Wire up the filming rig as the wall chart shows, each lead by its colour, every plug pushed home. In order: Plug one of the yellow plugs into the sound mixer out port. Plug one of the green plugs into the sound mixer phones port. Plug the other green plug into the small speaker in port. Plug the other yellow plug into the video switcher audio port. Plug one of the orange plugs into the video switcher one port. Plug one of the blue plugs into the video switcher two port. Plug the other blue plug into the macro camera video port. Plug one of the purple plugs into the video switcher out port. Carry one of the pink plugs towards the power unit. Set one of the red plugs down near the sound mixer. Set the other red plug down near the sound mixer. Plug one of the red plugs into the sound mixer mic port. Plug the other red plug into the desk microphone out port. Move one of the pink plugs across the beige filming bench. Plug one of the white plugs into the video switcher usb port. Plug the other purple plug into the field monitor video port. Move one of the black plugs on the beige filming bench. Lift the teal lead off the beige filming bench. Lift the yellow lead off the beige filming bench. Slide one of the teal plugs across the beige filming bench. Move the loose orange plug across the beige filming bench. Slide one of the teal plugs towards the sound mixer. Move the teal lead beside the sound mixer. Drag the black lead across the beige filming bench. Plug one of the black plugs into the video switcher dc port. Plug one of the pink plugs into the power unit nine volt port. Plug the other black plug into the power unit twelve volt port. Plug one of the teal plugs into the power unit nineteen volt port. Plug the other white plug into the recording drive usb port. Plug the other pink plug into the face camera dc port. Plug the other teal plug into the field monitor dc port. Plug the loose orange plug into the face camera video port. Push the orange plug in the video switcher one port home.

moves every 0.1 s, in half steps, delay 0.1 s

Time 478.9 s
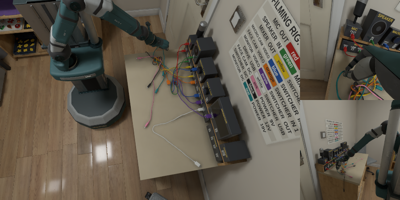C568 R531727438512592536596498472000t515539624i516556626m506544573e430623412

R494486506518516497500
hold
R499498502503502499500
hold
hold
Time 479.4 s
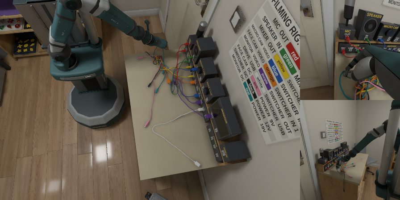C568 R530724440519587546592500461000t515539624i516556626m506544573e428622412

hold
R501492503504504498500
R500482504509506496500
R500476504510508494500
R500476504510508494500
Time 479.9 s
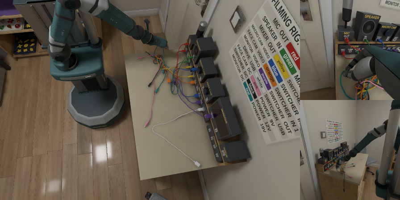C568 R530722440522584549591500458000t515539624i516556626m506544573e427621412

R500478504510508494500
R501478505512508495500
R501478505512508495500
R500480504510506494500
R501488503
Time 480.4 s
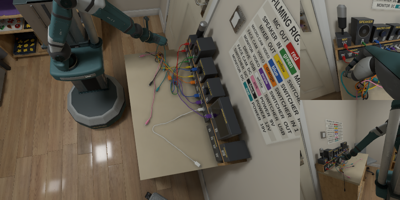C568 R531716442530578555588500452000t515539624i516556626m506544573e423619411

hold
R500500500
hold
hold
hold
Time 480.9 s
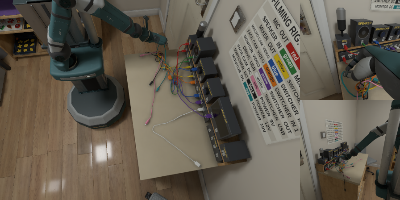C568 R531715442531577556587500451000t515539624i516556626m506544573e423619411

hold
hold
hold
hold
hold
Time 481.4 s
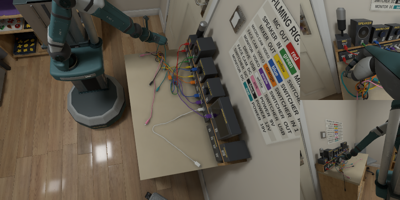C568 R531715442531577556587500451000t515539624i516556626m506544573e423619411

hold
hold
hold
R505508491491496504500
R512518484482490508500
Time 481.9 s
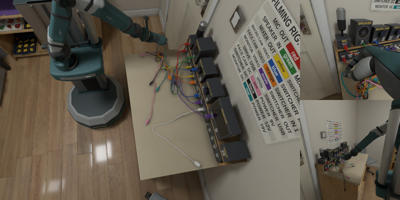C568 R531715442531577556588500452000t515539624i516556626m506544573e423619411

R517524482477486512500
R516528484475484511500
R514530487476482509500
R514534492476480509500
R515534497477480507500
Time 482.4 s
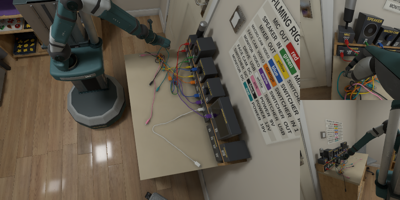C568 R534723438516590541594499465000t515539624i516556626m506544573e429622411

R515534502478478506500
R512534503481478505500
R511536504481478505500
R511534504482480503500
R511530504485482503500
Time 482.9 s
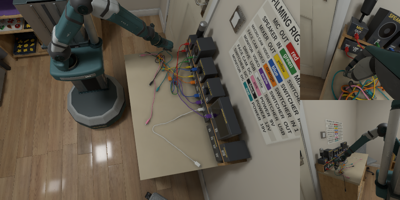C568 R537732438505596526599500484000t515540624i516556626m506544573e437628413

R505518503492488502500
hold
R498500499500500500500
hold
hold
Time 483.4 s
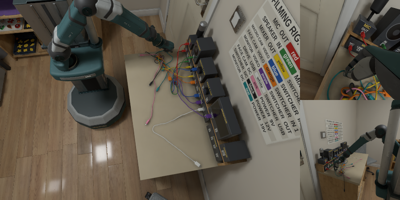C568 R538736438502598521600500491000t515540624i516556626m506544573e440630414

hold
hold
hold
hold
hold
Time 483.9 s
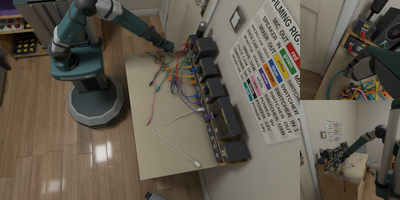C568 R538736438502598521600500491000t515540624i516556626m506544573e440630414

hold
hold
hold
hold
hold
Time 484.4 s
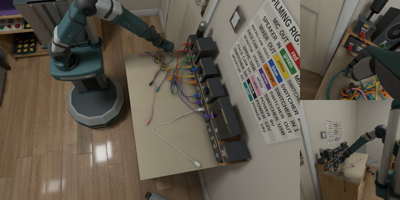C568 R538736438502598521600500491000t515540624i516556626m506544573e440630414

hold
hold
hold
hold
hold
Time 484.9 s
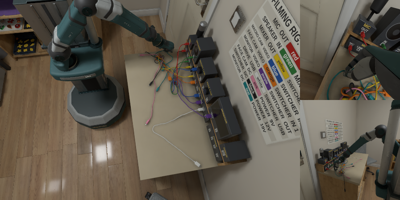C568 R538736438502598521600500491000t515540624i516556626m506544573e440630414

hold
hold
hold
hold
hold
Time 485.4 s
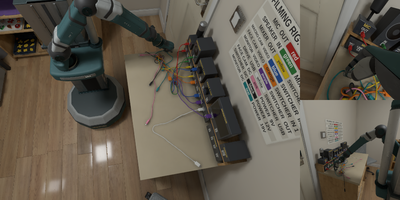C568 R538736438502598521600500491000t515540624i516556626m506544573e440630414

R500496500501502498500
R497482498509510496500
R491466495518522492500
R488456493524528491500
R487452495527530490500
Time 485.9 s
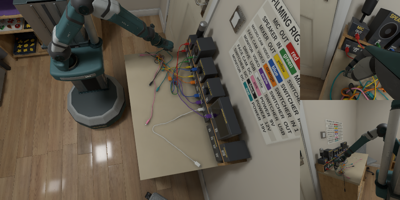C568 R537731438508595529598498481000t515540624i516556626m506544573e437628413

R487454495529530489500
R487454495529528489500
R488452493529526489500
R489450491529526489500
R491450488527524490500
